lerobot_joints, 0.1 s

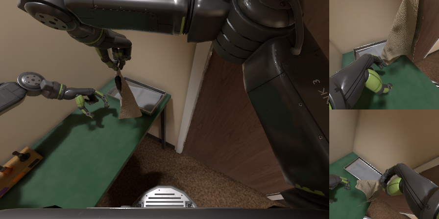R joints 115 -13 -88 74 76 -101 106, 457 156 307, 4 7 -100, 93 -36 1, 0, tips 16 46 121, 24 55 123, 6 58 123, -10 43 56, -22 42 51. L joints 64 72 -73 92 124 -57 -20, 448 286 101, -32 -43 -84, -82 57 2, 57, tips 16 -11 124, 24 -82 126, 6 -82 126, -10 -40 66, -21 -39 60. Torso joints 391. Base. Head 0 52. Camera 98 4 553, 62 0 -79, 0 -100 0
{"right_j1.pos": 114.5, "right_j2.pos": -13.1, "right_j3.pos": -87.8, "right_j4.pos": 73.9, "right_j5.pos": 76.4, "right_j6.pos": -100.9, "right_j7.pos": 106.3, "right_grip.pos": 0, "right_thumb_x.pos": 15.8, "right_thumb_y.pos": 46.2, "right_thumb_z.pos": 120.9, "right_index_x.pos": 23.5, "right_index_y.pos": 55.0, "right_index_z.pos": 123.5, "right_middle_x.pos": 6.5, "right_middle_y.pos": 58.2, "right_middle_z.pos": 123.3, "right_ring_x.pos": -9.8, "right_ring_y.pos": 42.6, "right_ring_z.pos": 55.8, "right_little_x.pos": -22.0, "right_little_y.pos": 41.9, "right_little_z.pos": 50.6, "left_j1.pos": 64.1, "left_j2.pos": 71.7, "left_j3.pos": -73.1, "left_j4.pos": 91.7, "left_j5.pos": 124.2, "left_j6.pos": -57.1, "left_j7.pos": -19.6, "left_grip.pos": 59, "left_thumb_x.pos": 15.5, "left_thumb_y.pos": -10.8, "left_thumb_z.pos": 124.0, "left_index_x.pos": 23.9, "left_index_y.pos": -82.5, "left_index_z.pos": 125.7, "left_middle_x.pos": 6.4, "left_middle_y.pos": -82.4, "left_middle_z.pos": 125.8, "left_ring_x.pos": -9.6, "left_ring_y.pos": -40.3, "left_ring_z.pos": 65.7, "left_little_x.pos": -21.2, "left_little_y.pos": -39.3, "left_little_z.pos": 59.7, "t1.pos": 391.2, "forward.pos": 0.0, "left.pos": 0.0, "turn_left.pos": 0.0, "pan.pos": 0.0, "tilt.pos": 51.9}

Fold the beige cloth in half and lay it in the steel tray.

{"right_j1.pos": 114.6, "right_j2.pos": -13.1, "right_j3.pos": -87.8, "right_j4.pos": 73.9, "right_j5.pos": 76.4, "right_j6.pos": -100.9, "right_j7.pos": 106.3, "right_grip.pos": 0, "right_thumb_x.pos": 16.0, "right_thumb_y.pos": 49.8, "right_thumb_z.pos": 119.5, "right_index_x.pos": 23.0, "right_index_y.pos": 52.7, "right_index_z.pos": 122.6, "right_middle_x.pos": 6.4, "right_middle_y.pos": 56.2, "right_middle_z.pos": 122.5, "right_ring_x.pos": -10.0, "right_ring_y.pos": 42.1, "right_ring_z.pos": 56.3, "right_little_x.pos": -21.3, "right_little_y.pos": 41.1, "right_little_z.pos": 51.2, "left_j1.pos": 64.1, "left_j2.pos": 71.7, "left_j3.pos": -73.1, "left_j4.pos": 91.7, "left_j5.pos": 124.1, "left_j6.pos": -57.1, "left_j7.pos": -19.6, "left_grip.pos": 59, "left_thumb_x.pos": 15.7, "left_thumb_y.pos": -10.5, "left_thumb_z.pos": 124.8, "left_index_x.pos": 24.0, "left_index_y.pos": -82.3, "left_index_z.pos": 125.7, "left_middle_x.pos": 6.4, "left_middle_y.pos": -82.2, "left_middle_z.pos": 125.8, "left_ring_x.pos": -9.6, "left_ring_y.pos": -40.5, "left_ring_z.pos": 65.7, "left_little_x.pos": -20.9, "left_little_y.pos": -39.4, "left_little_z.pos": 59.8, "t1.pos": 391.2, "forward.pos": 0.0, "left.pos": 0.0, "turn_left.pos": 0.0, "pan.pos": -0.1, "tilt.pos": 51.8}
